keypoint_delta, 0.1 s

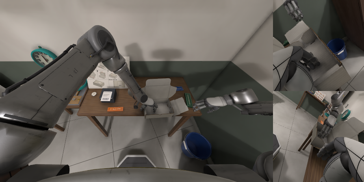R 474 595 327, -16 99 3, -97 -16 16, 90, tips 10 -2 134, 25 103 136, 6 104 135, -11 104 131. L 91 660 371, -3 100 0, -100 -3 -2, 89, tips 10 2 134, 25 -104 136, 6 -103 134, -11 -104 132. Base. Head 0 49. Camera 1479, 0 75 66, 100 0 0

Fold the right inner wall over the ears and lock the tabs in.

R505497519493501505502500487t501502500i500496500m500495500r500496500 L500508500508496498475502497t500499500i501498500m500512501r500500500 B500500500
